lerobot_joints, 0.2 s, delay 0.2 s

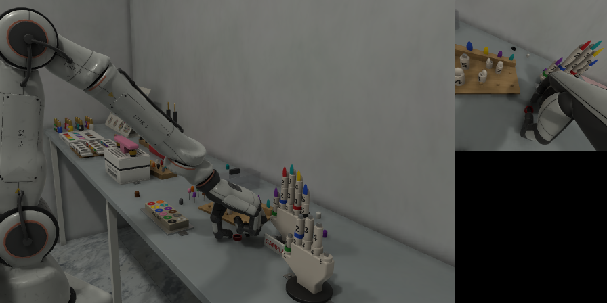R joints 24 0 135 -65 16 78, 516 -228 5, 10 2 -100, 66 -75 5, 16, tips 25 40 154, 25 93 157, 9 62 105, -14 57 94, -31 55 84. Torso joints 353. Base. Camera -328 -705 508, 82 50 -26, 53 -85 2
{"j1.pos": 24.2, "j2.pos": 0.2, "j3.pos": 134.6, "j4.pos": -64.8, "j5.pos": 15.7, "j6.pos": 78.3, "grip.pos": 12, "thumb_x.pos": 24.8, "thumb_y.pos": 40.3, "thumb_z.pos": 154.4, "index_x.pos": 24.6, "index_y.pos": 92.8, "index_z.pos": 156.8, "middle_x.pos": 9.1, "middle_y.pos": 61.8, "middle_z.pos": 105.0, "ring_x.pos": -14.3, "ring_y.pos": 57.0, "ring_z.pos": 93.6, "little_x.pos": -30.8, "little_y.pos": 55.3, "little_z.pos": 84.3, "t1.pos": 353.5, "forward.pos": 0.0, "left.pos": 0.0, "turn_left.pos": 0.0}

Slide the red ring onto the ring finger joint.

{"j1.pos": 24.2, "j2.pos": 0.4, "j3.pos": 135.2, "j4.pos": -69.3, "j5.pos": 14.9, "j6.pos": 83.4, "grip.pos": 6, "thumb_x.pos": 24.6, "thumb_y.pos": 45.4, "thumb_z.pos": 154.4, "index_x.pos": 25.6, "index_y.pos": 84.3, "index_z.pos": 156.9, "middle_x.pos": 8.8, "middle_y.pos": 61.9, "middle_z.pos": 104.6, "ring_x.pos": -14.4, "ring_y.pos": 57.8, "ring_z.pos": 92.9, "little_x.pos": -30.4, "little_y.pos": 55.2, "little_z.pos": 84.2, "t1.pos": 353.5, "forward.pos": 0.0, "left.pos": 0.2, "turn_left.pos": 0.0}
